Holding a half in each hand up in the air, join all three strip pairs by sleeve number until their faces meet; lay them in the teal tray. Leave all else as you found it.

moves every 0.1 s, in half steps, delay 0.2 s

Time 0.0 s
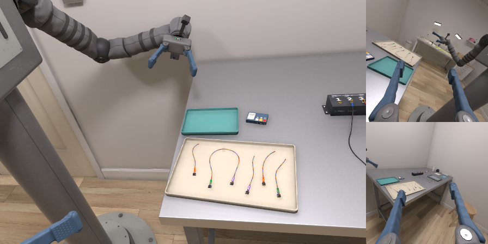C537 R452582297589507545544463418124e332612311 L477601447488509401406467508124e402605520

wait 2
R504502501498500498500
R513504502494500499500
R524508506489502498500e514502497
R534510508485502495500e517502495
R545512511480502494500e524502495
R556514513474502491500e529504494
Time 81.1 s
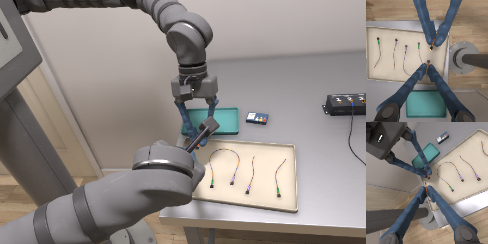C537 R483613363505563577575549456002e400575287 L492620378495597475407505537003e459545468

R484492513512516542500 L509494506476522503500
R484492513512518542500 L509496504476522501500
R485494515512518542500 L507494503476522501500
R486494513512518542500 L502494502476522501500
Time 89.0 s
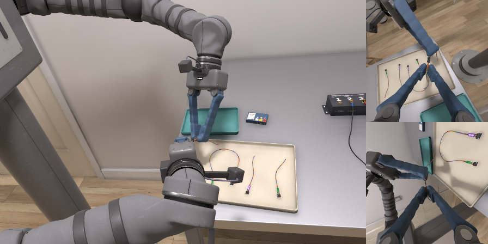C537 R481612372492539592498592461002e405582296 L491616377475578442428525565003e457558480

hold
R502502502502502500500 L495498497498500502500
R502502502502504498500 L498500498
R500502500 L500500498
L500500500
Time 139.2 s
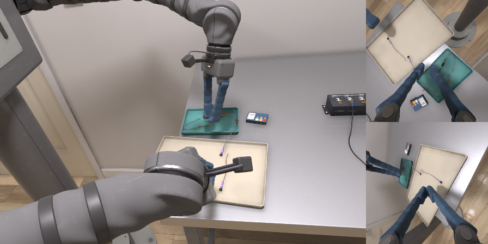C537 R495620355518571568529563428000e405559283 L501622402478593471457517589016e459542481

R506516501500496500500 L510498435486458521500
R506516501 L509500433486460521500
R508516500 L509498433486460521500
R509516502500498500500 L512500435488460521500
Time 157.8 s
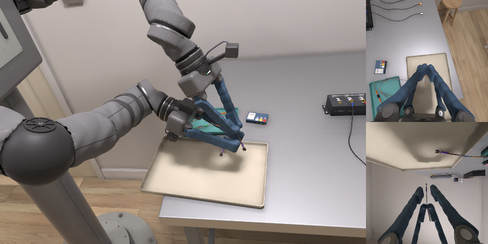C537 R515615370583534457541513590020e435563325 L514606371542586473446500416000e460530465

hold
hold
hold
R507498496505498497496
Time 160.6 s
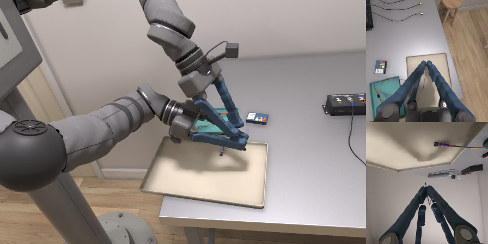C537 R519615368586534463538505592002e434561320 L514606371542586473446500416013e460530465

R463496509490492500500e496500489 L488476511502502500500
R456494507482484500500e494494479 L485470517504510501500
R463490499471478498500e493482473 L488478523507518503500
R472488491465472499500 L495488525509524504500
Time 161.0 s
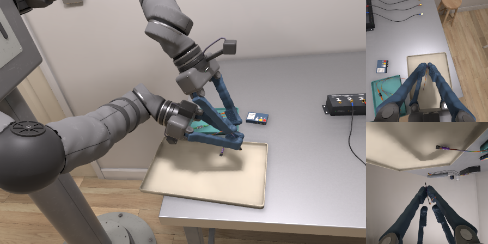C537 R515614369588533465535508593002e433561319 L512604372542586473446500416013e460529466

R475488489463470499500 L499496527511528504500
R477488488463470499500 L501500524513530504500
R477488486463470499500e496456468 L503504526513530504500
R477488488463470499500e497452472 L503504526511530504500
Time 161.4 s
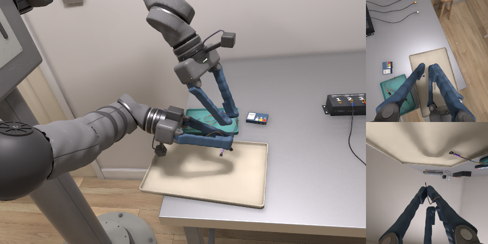C537 R510612368593526473520526595002e432557314 L511602376537589472435503424013e460526470

R477488486461470500500e489460465 L503504526511530504500
R477488488461470500500e479476457 L503502526511530504500
R477488488463470499500e469488447 L503502526513530504500
R477488488463468497500e462492442 L503502526513528504500
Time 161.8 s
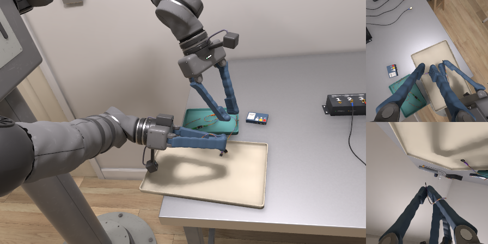C537 R506610365597520486502549587002e430549307 L512603381529592473421507439013e460525473

R477488488463468497500e458492441 L501504526511528504500
R477488488463468497500e456490441 L503502526511528502500
R477488488463470499500e454488442 L501504526511530504500
R475490489463468499500e452486442 L503502526513530504500
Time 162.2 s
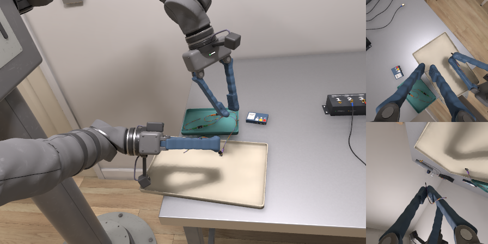C537 R503608364598518498490564576002e426548300 L512603385524594474413509452013e460525474

R475490489463468499500e448484443 L503502524513530504500
R475490489463468499500e446482443 L501502524511530504500
R475488489463468497500e444482446 L503504524511530502500
R475488489463468497500e443482448 L501506526511530504500
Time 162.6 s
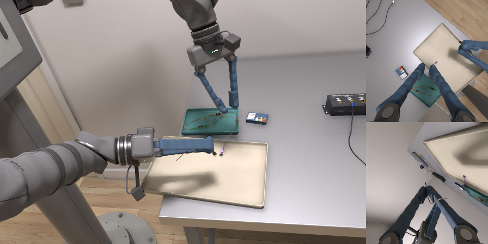C537 R499606362598518512478579558002e418546290 L513603389518596477406510468013e460524474

R475488489463468499500e439482451 L503506524513530504500
R475490489463468499500e437482451 L500508522513528504500
R475488489461468500500e438482455 L500510520513528504500
R475492489461468500500e439484459 L500514518511528504500
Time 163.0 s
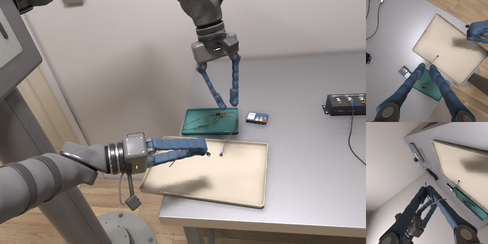C537 R494605360595521525471589535002e409543281 L513604393512597481401509486013e460524474

R476494491463468499500e442486465 L499516516511530504500
R478498494463468499500e449490471 L498522513511530504500
R482502500463468497500e461492479 L495528507513530502500
R488514511463470497500e482492491 L494538499513528502500
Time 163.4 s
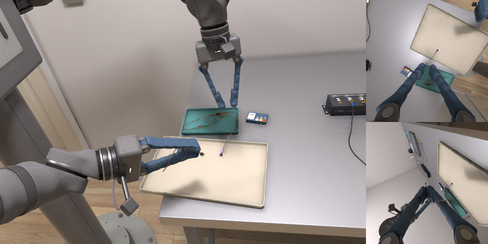C537 R490603358589527536468594508002e399540274 L513607396507599485400508503013e460524472

R496526521463470499500e504494501 L490546492511528502500
R507542535467472500500 L489552486511524502500
R516556550471476500500 L488556482509522502500
R524566558475480499500 L487556476509520502500
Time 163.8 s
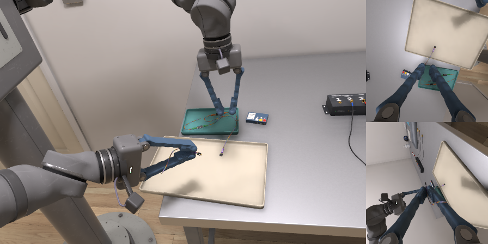C537 R489606360583535544470594482002e394539272 L512613396504600491402505520013e460527466

R527570562478484500500 L489558474509520502500
R529570564480484500500 L487558474509520502500
R527570562480486500500 L487558476506520501500
R526568560482486500500e572516563 L487552478506518501500
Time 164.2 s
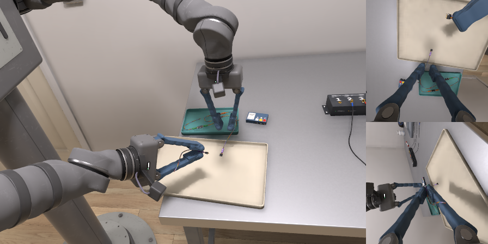C537 R493616369577541549474590466002e405541278 L510622392501600496405502532013e459533458

R523560555484488499500 L490546480506514501500
R518542537488490500500 L493530487504510499500
L496516493
hold
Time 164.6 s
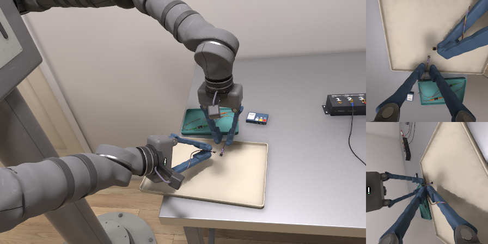C537 R497627379573546550477586455002e417544289 L508631388500600500409500541013e457539450

hold
hold
hold
hold
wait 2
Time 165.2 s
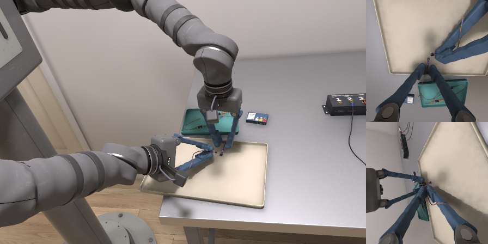C537 R497629381572547551478585453002e420545292 L507632388500600500410500543013e456540448

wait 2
R516500499 L500504500
R534500497 L500508500
R549502499 L500510500
R553504498 L500512502
R541510502 L500512502500502500500
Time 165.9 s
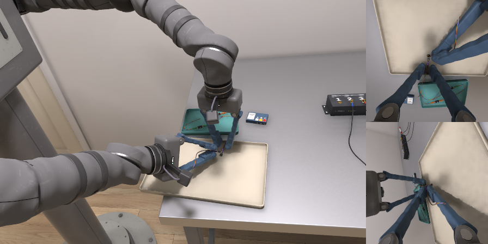C537 R501629381572547551478585453002e420545292 L507633388500600500410500543013e456541448

R527516505 L500512502
R513518504 L500508500
R504516501
R502510502 L500502498
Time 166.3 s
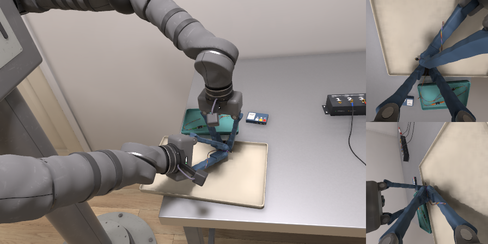C537 R507631381572547551478585453002e422547295 L507635388500600500410500543013e456542448

R500506502
hold
hold
R498504498 L500502498
R497504496 L497502496
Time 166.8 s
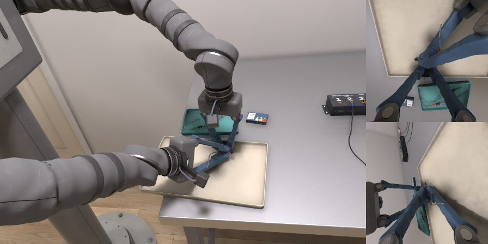C537 R508632381572547551478585453002e422549296 L507635388500600500410500544013e456542448

L497504496
R497504495 L499504496
L500504498
hold
hold
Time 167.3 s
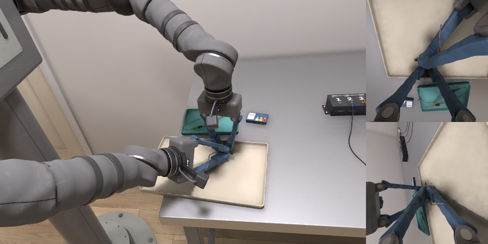C537 R507632381572547551478585453002e422549296 L507636387500600500410500544013e456543447

hold
L500502500500500500487
hold
hold
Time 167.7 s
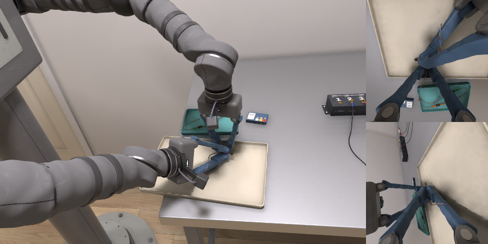C537 R507633380572547551478585453002e422549295 L507636387500600500410500544013e456543447

hold
hold
hold
hold
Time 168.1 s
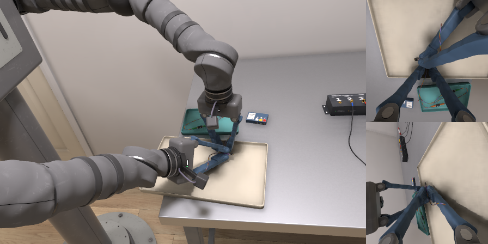C537 R507633380572547551478585453002e422549295 L507636387500600500410500544004e456543447

hold
R498498498
R497492495e499486496
R495488493e499484494
Re499486496
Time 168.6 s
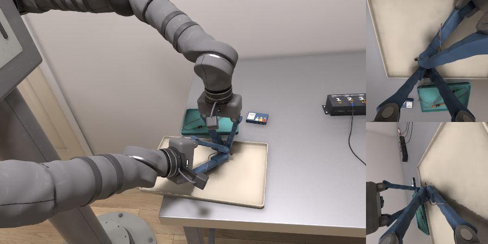C537 R507632380572547551478585453002e422549295 L507636387500600500410500544003e456543447

R499494496
hold
hold
hold
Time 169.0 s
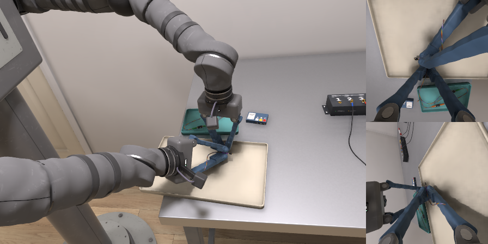C537 R507631379572547551478585453002e422547295 L507636387500600500410500544003e456543447

R492484491500498500500 L503480505496504501500
R485466487502492502500 L506462511490510502500
R479456496505480503500 L512452518478518504500
R476454513507468505500 L512458520471524506500
R474460525507462507500 L515464524465528507500
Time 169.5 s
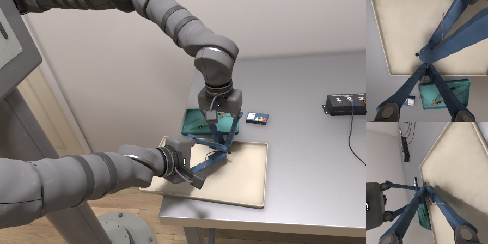C537 R505628378571547552478585453002e420545293 L508632388500600497411501546003e457541450

R473462528508458509500 L513466524462532505500
R473464528508458509500 L513466524462532505500
R472464526507458507500 L513466524462532505500
R472464526507458507500 L513466522462532505500
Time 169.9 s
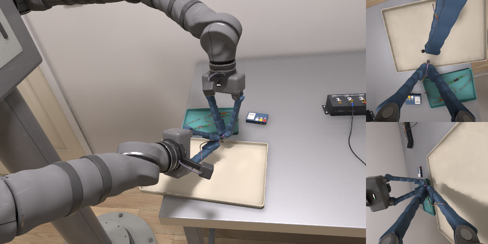C537 R501621382556547568485587452002e414547287 L510626392495597478420509560003e459540464

R473462528509458506500 L511468524462532505500
R475464529510456508500 L508468521462532505500
R480468531510456508500 L503470518463532507500
R493478528510458508500 L493476505463530507500
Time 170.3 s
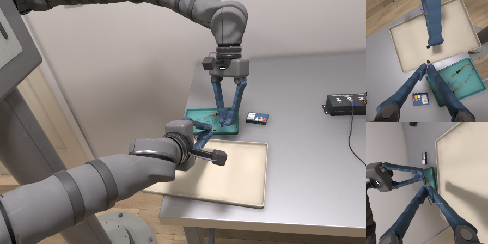C537 R497615386536546581493588453002e410557286 L512620396486590460432521570003e460542475

R507490525507462507500 L482480493466528505500
R512496518505474505500 L482488489476520503500
L489494494
L496498499494504501500
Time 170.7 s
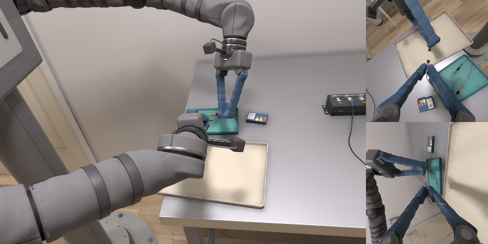C537 R496612391513543589500590457002e417560294 L510616396474579444445535575003e459548478

hold
hold
hold
hold
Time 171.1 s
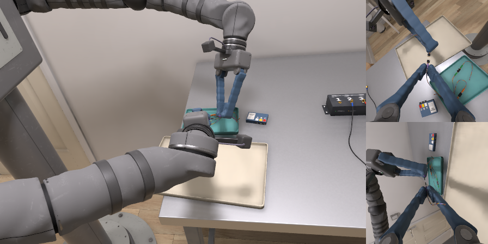C537 R496612392511543590500590457002e418560295 L510616396473577443446537576003e459548478

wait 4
R488496492503502505500 L507502505
R479494488505504513500 L514504507
R483492485509510523500 L514506509500494502500
R494494491511514533500 L510506508501488504500
R505496495512516540500 L504506507501482506500
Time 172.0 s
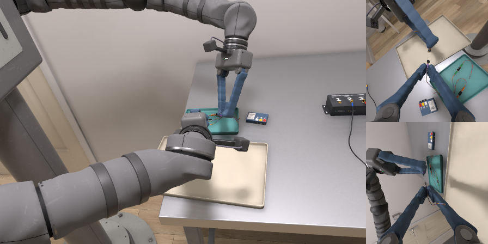C537 R494611390511542590496591458002e417560294 L511616397473577443446537575003e459548477

R510498498512516542500 L497504507499480506500
R510498498512518542500 L493502504500478508500
R512498498512518542500 L491500504498478509500
R510498498512518542500 L488500502498478509500
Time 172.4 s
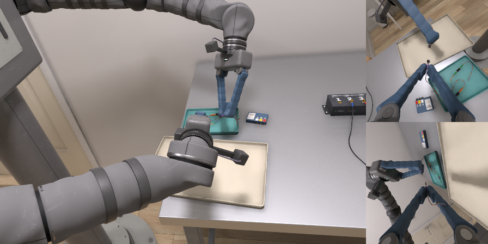C537 R495610389510538592472590466002e417560294 L511617398476577441437534570003e458549480

R512498498512518542500 L488502502498478509500
R510498498512520542500 L488502502498478509500
R510498498512520542500 L490502502498478509500
R512498498512520542500 L490500502499478506500
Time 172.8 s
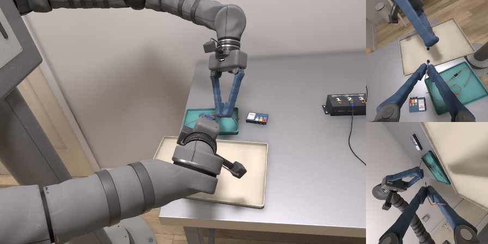C537 R497610389511534593448582476002e418561295 L509617398480575437427532561003e457550488

R512498498514518542500 L491500504499478506500
R512498498514518542500 L490500502500478508500
R510498498514518542500 L490502502498478509500
R511498496512518542500 L490502502498478509500
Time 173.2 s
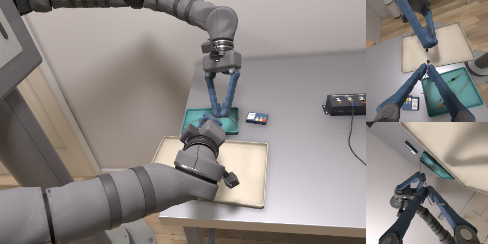C537 R499609389513530594427567489002e418561295 L508618399486574435419529551003e456551494

R511498496512518542500 L488502502498478509500
R512498498512518542500 L488502502500478508500
R512498498512518542500 L490502502500478508500
R512496498512518542500 L490502502499478506500
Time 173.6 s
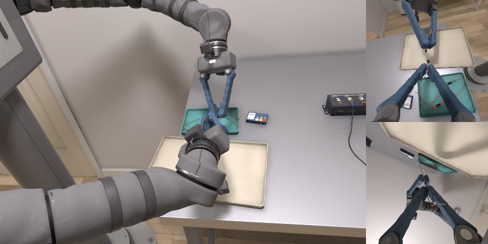C537 R501609388516527595412547502002e418562296 L506618399491573432412525539003e454552500

R511496496512518542500 L491502504499478506500
R511498496512518542500 L489500504497478507500
R510498498512518542500 L491500504498478509500
R512498498512518542500 L490502502498478509500
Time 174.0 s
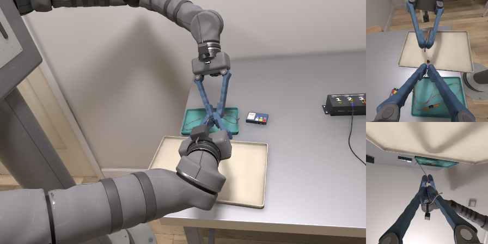C537 R503609388520524595404524514002e418561296 L504618400497573431406521527003e453552504

R512498498512518542500 L490502502500478508500
R511498496512518542500 L490502502500478508500
R512498498512520542500 L490500502500478508500
R512498498512520542500 L489502504500478508500
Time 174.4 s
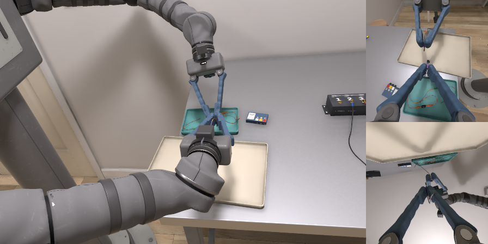C537 R504608387524523594403498525002e418561295 L503618400502572431403517515003e451552508

R512498498512518542500 L491502504499478506500
R510498498512518542500 L491502504499478506500
R511498496512518542500 L488502502500478508500
R509498496512518542500 L490500502500478508500
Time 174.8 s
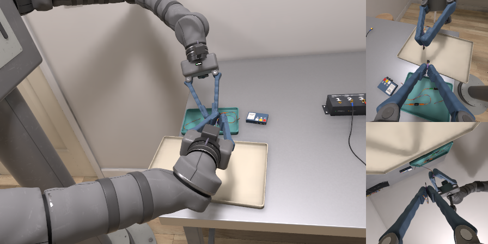C537 R506608387528523593410472534002e418559295 L501619401508572431401513502003e450551512

R510500498512518542500 L490500502498478509500
R508502500512518542500 L492502502500478508500e500482508
R506502501512518542500 L494500499500478508500
R502502502512518542500 L497498496499478506500
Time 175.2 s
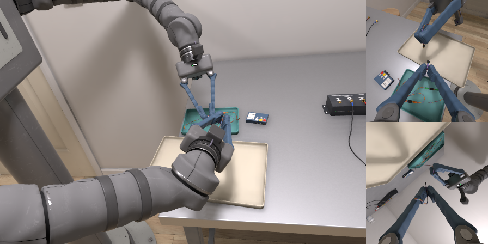C537 R508608386533524591426446541002e419557294 L499619401514572432401507487003e449549514

R500504502512520542500 L499498496499478506500
R501504506512520542500 L501496496500478508500
R499504506512518542500 L503496493500478508500
R497504507512518542500 L504496491500478508500
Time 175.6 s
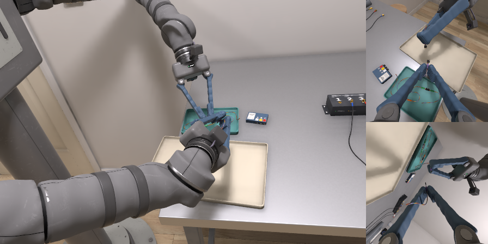C537 R508608387536526590444429543002e419555293 L499619401519573434403504476003e449547514

R496506509512518542500 L504496491499478506500
R498504509512518540500 L504494491497478507500
R495506507512516538500 L505494493497480507500
R499504504507512527500 L503496495499486504500
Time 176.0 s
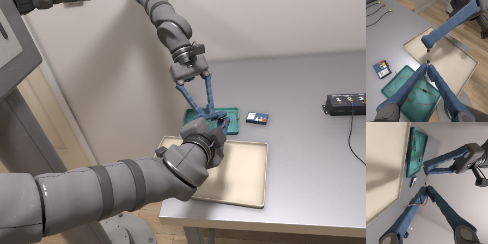C537 R508609388539529588468415542002e419552293 L500618399524573436407500464003e450546513

R498502502
L502500498
hold
hold
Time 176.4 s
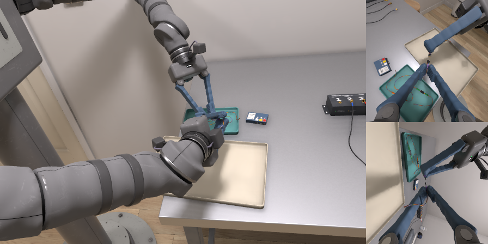C537 R508610389540531586484410540002e420549293 L500617398527573438410497457003e450546513

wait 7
R500500502500504498500 L498500500503496504500e505490495
R498500502497508495500 L498498498503492505500e506486491
L497498496505492505500e506488489
L497498496503496504500e505494493
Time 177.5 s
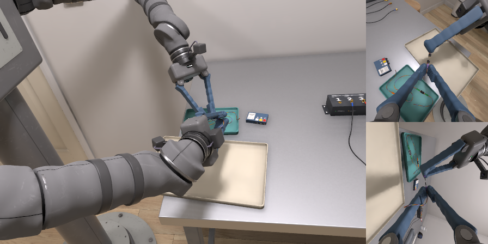C537 R508610389541531586484410540002e419550293 L500618398527574438410496456003e451545512

L500500498
R498500502
hold
hold
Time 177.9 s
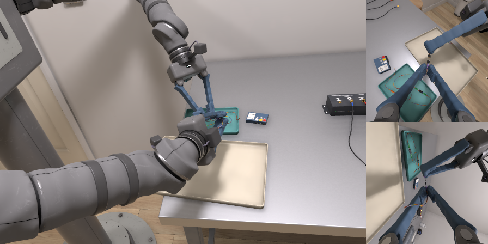C537 R508610389544531584483411542002e419550292 L500617398528575440412495453003e451545511

hold
R500502502 L500498498
L502498498502500500500
R500502502498500500500
R500500502 L502498498
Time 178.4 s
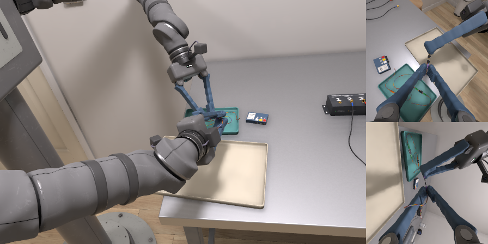C537 R507610389544531584483411542002e419550292 L500617398527575440412495454003e451545511

R498500502
hold
hold
R499502504 L502498498
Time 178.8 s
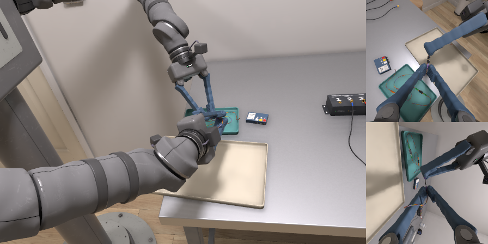C537 R508610390544532584483411543002e419550292 L500617398527576441412496453003e452544510

hold
hold
L501498496
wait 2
R498502502502500500500 L502498498
R500502500502500502500 L502500500498500498500
hold
L500498500
hold
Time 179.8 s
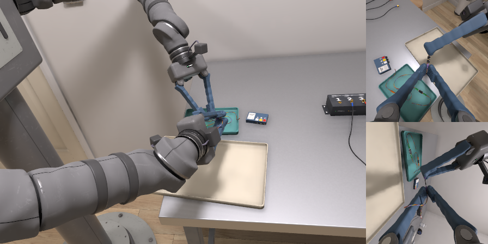C537 R507610390544531584483411542002e419550292 L500617397528576441412496454003e451545510

R500500500
L500500498
R502500502
R500500502
L500500500
hold
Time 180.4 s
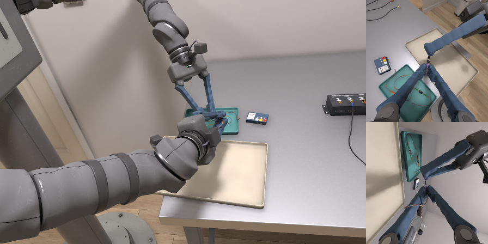C537 R508610390544531584484411542002e419550292 L500617397528575440412496453003e451545510

R500500500
hold
R500502500
hold
hold
R500500502
L500500498
hold
hold
R498500502 L500498498
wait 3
